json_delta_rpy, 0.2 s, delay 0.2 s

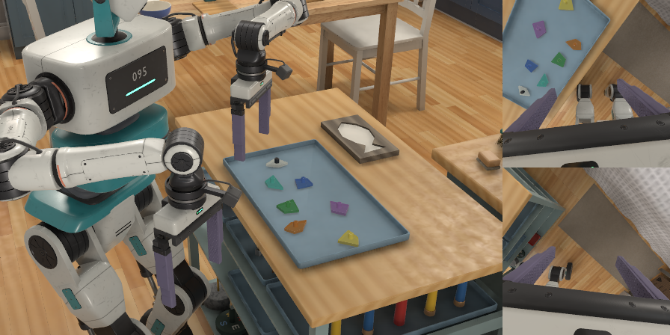R 524 -324 224, 0 0 -100, 0 -100 0, 128. L 369 120 245, 0 0 -100, 14 -99 0, 128. Base. Camera 1135 -1077 1032, -46 72 -52, 84 54 -1

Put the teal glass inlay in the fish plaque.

{"left": {"position": {"x": 10.0, "y": 23.4, "z": -23.0}, "rotation": {"roll": 0.1, "pitch": -0.2, "yaw": 14.9}, "grip": 0.49}}
